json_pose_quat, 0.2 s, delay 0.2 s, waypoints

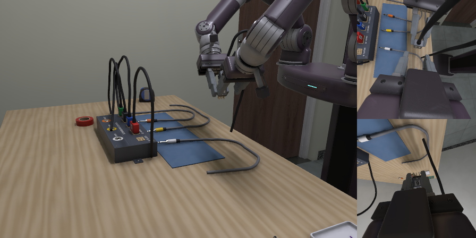R 500 106 160, 0 68 -73, -100 1 0, 24. L 500 173 182, 1 -74 -67, -100 -1 -1, 42. Camera 839 950 366, -23 -92 -31, -97 24 1
{"right": {"position": [0.500, 0.106, 0.160], "rotation": [0.261, -0.655, 0.660, 0.260], "gripper": 0.024}, "left": {"position": [0.500, 0.173, 0.182], "rotation": [0.282, 0.648, -0.645, 0.292], "gripper": 0.042}}

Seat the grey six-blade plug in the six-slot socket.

{"right": {"position": [0.500, 0.107, 0.161], "rotation": [0.261, -0.656, 0.659, 0.260], "gripper": 0.000}, "left": {"position": [0.499, 0.157, 0.178], "rotation": [0.280, 0.650, -0.643, 0.294]}}
